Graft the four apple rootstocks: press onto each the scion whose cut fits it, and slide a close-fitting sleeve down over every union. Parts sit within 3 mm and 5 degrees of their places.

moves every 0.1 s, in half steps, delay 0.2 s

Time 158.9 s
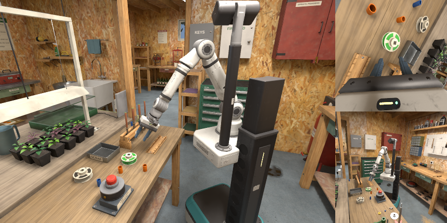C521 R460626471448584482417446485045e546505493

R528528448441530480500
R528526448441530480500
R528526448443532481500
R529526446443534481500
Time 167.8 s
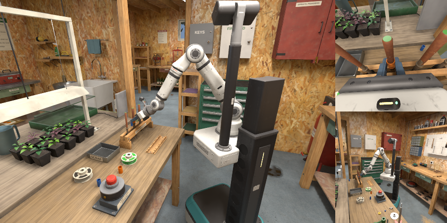C521 R439619526423557530537501593021e537510506

hold
hold
R503504499498500499523
R503502499
hold
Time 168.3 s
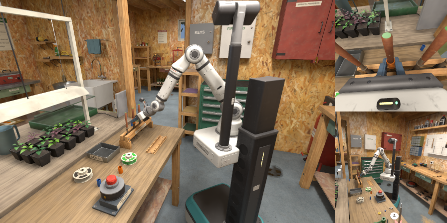C521 R439619526423556530537501593021e537511506

hold
hold
hold
hold
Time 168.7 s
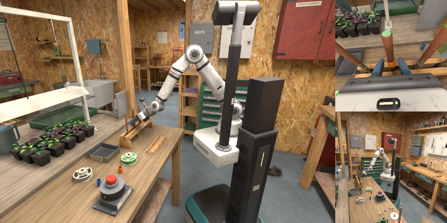C521 R439620526423557530537501593044e537511506

hold
R522498491
R542496476502498501500
R544502445502494501500
R530512415500492500500
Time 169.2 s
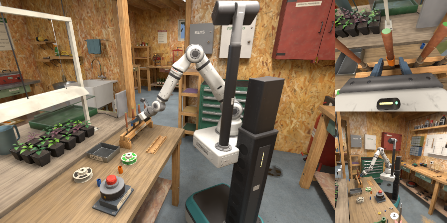C521 R443619524423556530537501593044e539509504

R512522396501488498500
R499522390500486500500
R493520388500486500500
R492514386500486500500
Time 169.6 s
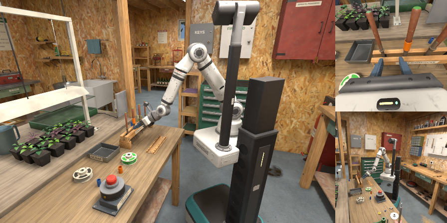C521 R447623503421556524529500596044e539510495

R492510386500486500500
R492508386500486500500
R491512387500486500500
R493520388500486500500
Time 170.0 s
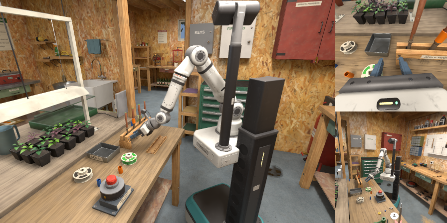C521 R445625479419556516519500598044e537513483

R493528390500486500500
R492536392500486500500
R494542397500486500500
R494544403500488500500
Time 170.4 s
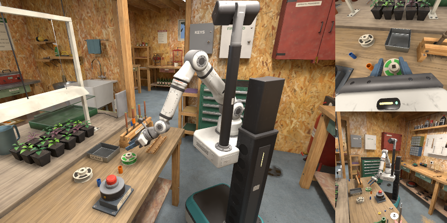C521 R443631455418556508510500600044e534519471

R496536425497490501500
R496526448497492501500
R498512474
R501504492
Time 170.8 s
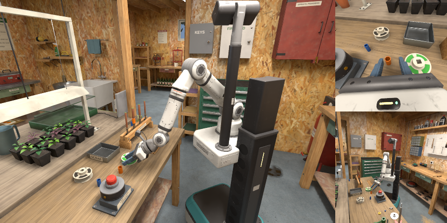C521 R442639438417556502502500600044e531527462

hold
hold
hold
hold
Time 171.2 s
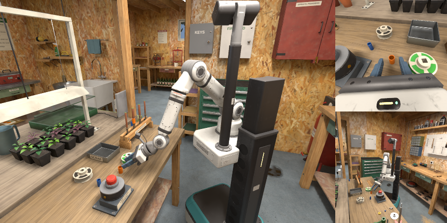C521 R442640437417556501502500600044e531528461

hold
R491514501
R483530501500500500495
R474540502
R472538501500500500492
R474530502
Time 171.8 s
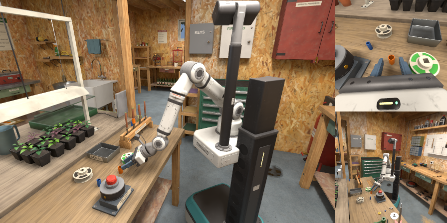C521 R440644437417556501502500600043e528532460

R477522501
R487512500
hold
hold
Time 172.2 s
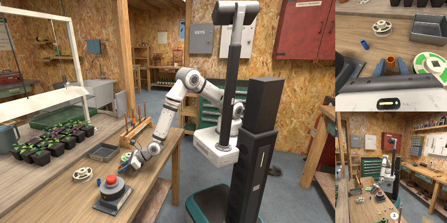C521 R434650438417556501502500600036e524538460

R500500500500500500464
hold
hold
hold
hold
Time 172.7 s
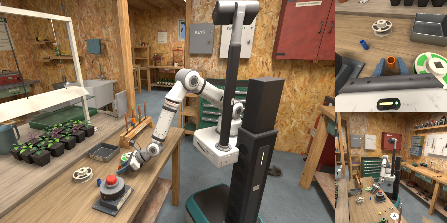C521 R434650438417556501502500600031e524538460

hold
hold
hold
R499474502
R500450506
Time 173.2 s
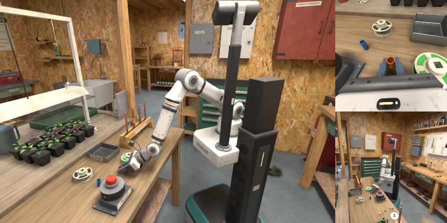C521 R434650438417556501502500600021e524538460

R505430529500504500500
R509424556500508500500
R513430580500512500500
R517442594500514500500
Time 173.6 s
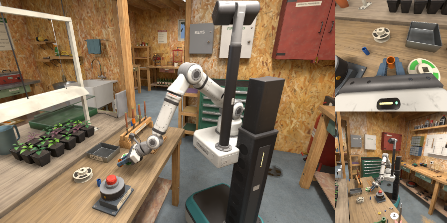C521 R435637444417556503504500600021e529527466

R516448598500516500500
R515446600500516500500
R516442598502516501500
R516440596502516501500
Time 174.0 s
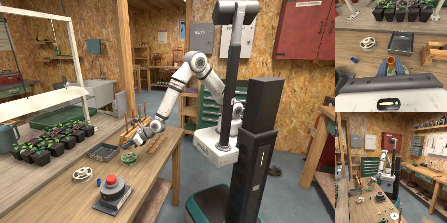C521 R439625464418556512515501599021e536516477

R515440594500516500500
R515438594500514500500
R516438596501514498500
R516438596500516500500
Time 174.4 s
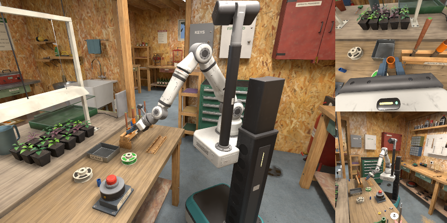C521 R442612485420556521526501597021e545507488

R516442596500516500500
R516446596500516500500
R517450601500516500500
R518456603500516500500
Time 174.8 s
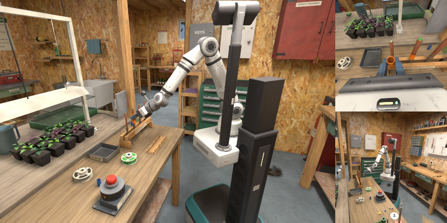C521 R446599506423556530536501593021e555500497

R519464608500516500500
R519470608500516500500
R506478608502514501500
R494486601503512499500
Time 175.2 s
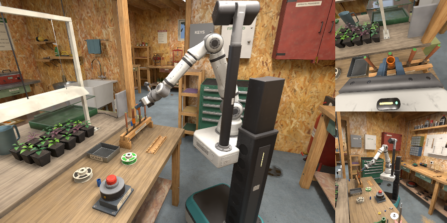C521 R450591528426556538547501588021e562497504

R482496578
R480502552500502500500
R487500525
R496500507
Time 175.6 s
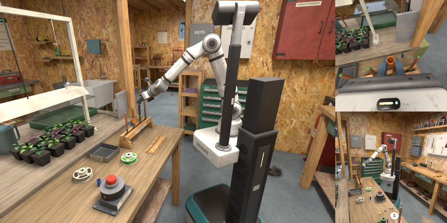C521 R448590546429556542551500586021e560498509

hold
hold
hold
hold
hold
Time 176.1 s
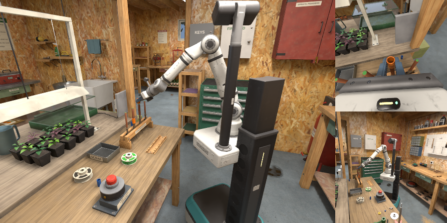C521 R447590546429556542551501586021e559498509

R500504500
R500508500
R500510500
R501512498
R501514498
R500512500
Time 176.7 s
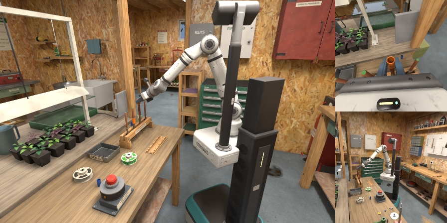C521 R447592546429556542551501586021e558499510

R500508500
hold
hold
hold
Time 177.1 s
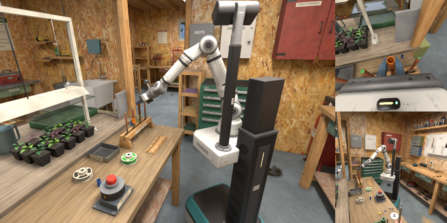C521 R447594546429556542551501586021e557499510

R500512500
R500526500
R500538500
R500546500
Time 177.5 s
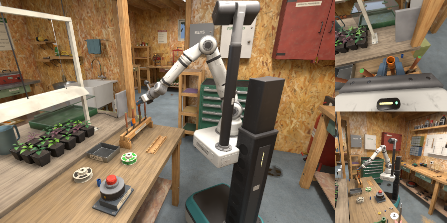C521 R447597546429556542551500586021e555500510

R500552500
R500552500
R502550501
R503546499
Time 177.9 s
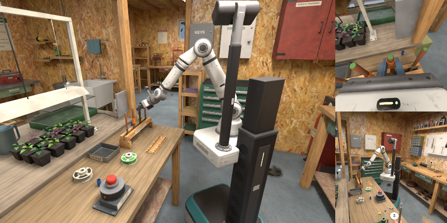C521 R447607546429556542551500586021e548504511

R500540500
R500534500
R500526500
R500518500
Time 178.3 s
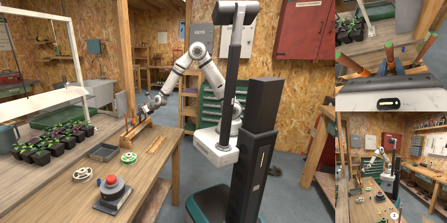C521 R447616546429556542551500586021e541508512

R500514500
R500514500
hold
hold
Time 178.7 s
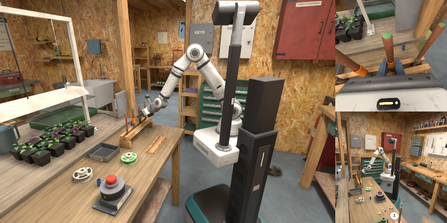C521 R447619546428555543551500586021e539509513

R500506500498500499524
R502502501
hold
hold
hold
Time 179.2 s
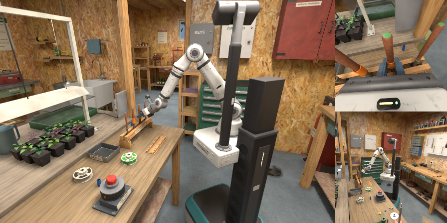C521 R447619546429556542551501586027e539509513

hold
hold
hold
R519498487499500497500
R537496470499498496500
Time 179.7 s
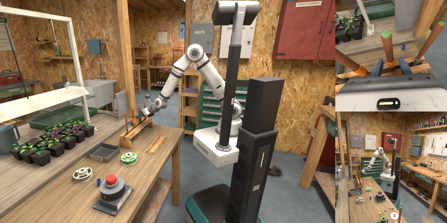C521 R447619547429556542551501586045e539509513

R544500445502490488500
R536510424503482480500
R520518414503478473500
R506520411501474473500
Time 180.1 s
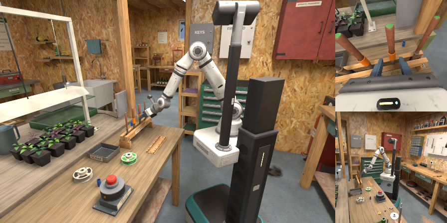C521 R454619538430560539547497588045e545505508

R499522409498472474500
R495522408498470476500
R491522406496468480500
R489522406494468481500
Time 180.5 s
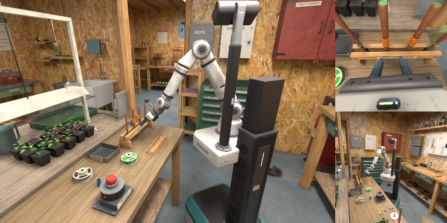C521 R456624519437573526528490595045e545505502

R487522405492468485500
R482518403492466487500
R479518404489464488500
R477520404488464492500
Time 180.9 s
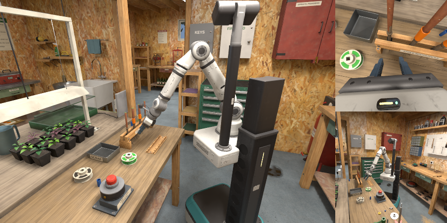C521 R453628498442581509503492600045e542507497

R474518403487466496500
R470516401485466499500
R465514402486466504500
R463514401485464508500
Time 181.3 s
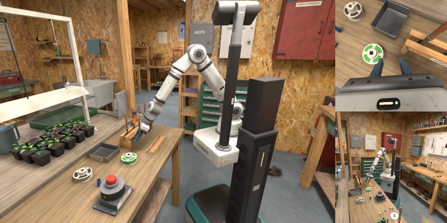C521 R448632477447584487478501597045e535512493

R461514403484466509500
R458514404485468514500
R458512406486470516500
R455512407485472518500
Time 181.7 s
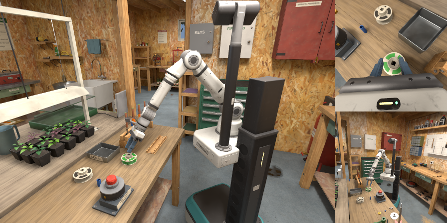C521 R440636456449579465454508588045e527520487

R455512409484472522500
R454512411485474525500
R455510415487478527500
R456510422487482527500
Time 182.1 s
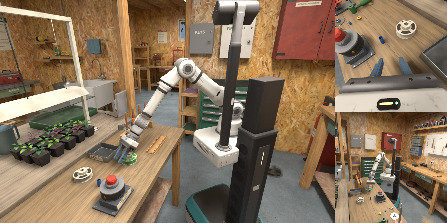C521 R430638436447566447435508575045e519532481

R465508442490486522500
R475504460494492517500
R488500479497496509500
hold
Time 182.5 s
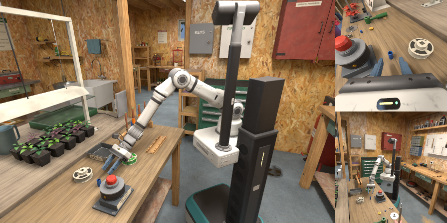C521 R422640421444552436425501566045e514542476

R499500502
hold
hold
hold
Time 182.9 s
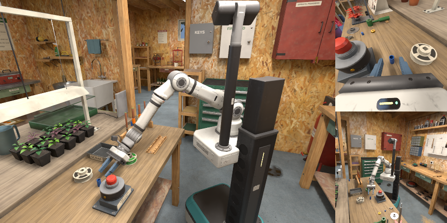C521 R421640419443550435424500565045e514542476

hold
R494514494500500500496
R486528485500500500491
R482538479
R480536477500500500490
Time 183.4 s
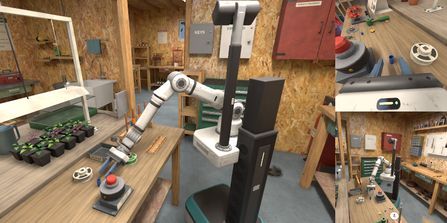C521 R419643418443550435424500565042e512546475

R482528477
R483520482
R491510490
hold
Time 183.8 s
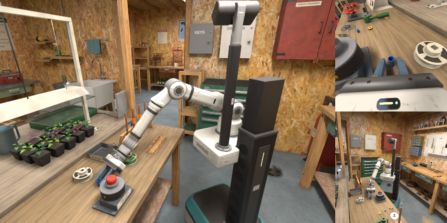C521 R415649413444550435424500565032e509553472

hold
R500498500500500500468
hold
hold
hold
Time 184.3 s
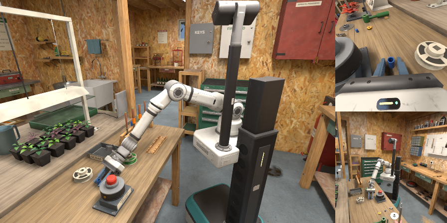C521 R415650413444550435424500565028e509554472

hold
hold
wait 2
R499478502
R501452504500502500500
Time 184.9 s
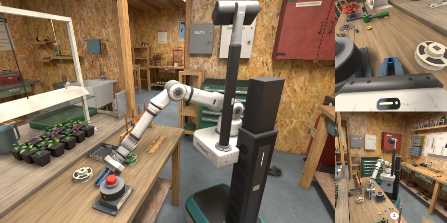C521 R415650413444550435424500565017e509554472

R507430523501508496500
R512426546506514489500
R516434566508520484500
R520446578511526480500
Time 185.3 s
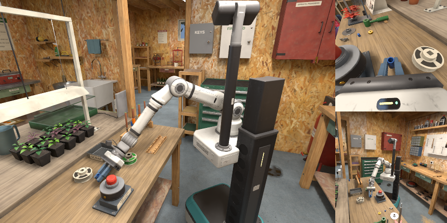C521 R416639416442552437427501568017e514542475

R521450583511530480500
R521444587511534485500
R521440587510536489500
R521438587509536492500
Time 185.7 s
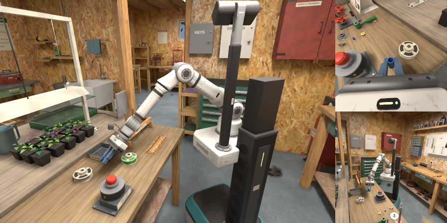C521 R420627433439564453442505581017e524526481

R519436587508536496500
R519434587507536498500
R520434585506538502500
R520436585506538506500
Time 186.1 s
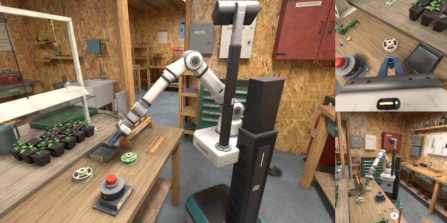C521 R425613451432569473466503594017e535514486

R520440585505536510500
R519446582504536512500
R519452582502536513500
R519458582502536513500
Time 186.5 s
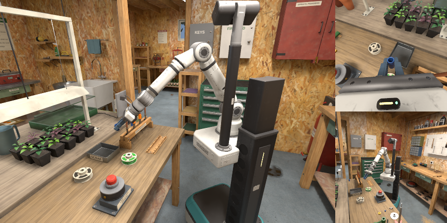C521 R429600470425566495492498600017e546505490

R519462582501534515500
R519470582501534517500
R508478589501532517500
R497482592499528515500
